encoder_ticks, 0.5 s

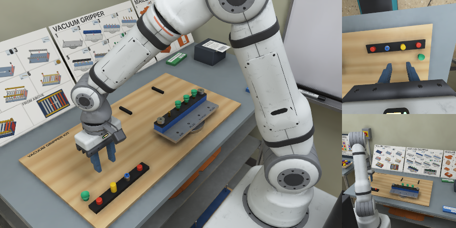R joints -29 19 116 -1 45 30, 458 217 91, 0 -1 -100, 1 100 -1, 38. Torso joints 435. Base. Camera -35 549 680, 50 -62 -60, -78 -63 1
1719,2266,3369,2036,2561,2390,38,435,0,0,2048

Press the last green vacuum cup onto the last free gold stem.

1632,2351,3304,2042,2539,2472,38,435,0,0,2048
